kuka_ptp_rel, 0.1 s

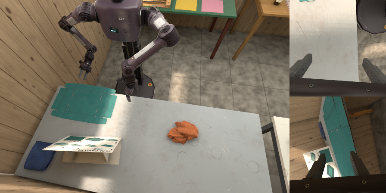R joints -19 62 -71 96 75 -8 -23, 306 -375 61, 94 -13 -33, -30 19 -94, 52. L joints 111 28 -127 100 -61 14 -123, 485 146 224, -1 0 -100, -98 22 1, 110. Torso joints 832. Base. Camera 1025 354 1231, -46 -10 -88, -17 99 -3

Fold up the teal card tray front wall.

R: PTP_REL {A1 -1.58, A2 -2.75, A3 2.53, A4 -3.75, A5 -0.44, A6 4.19, A7 -0.81}
R: GRIP(49.0)
L: PTP_REL {A1 -0.79, A2 1.18, A3 0.28, A4 -0.11, A5 -0.19, A6 -0.92, A7 0.82}
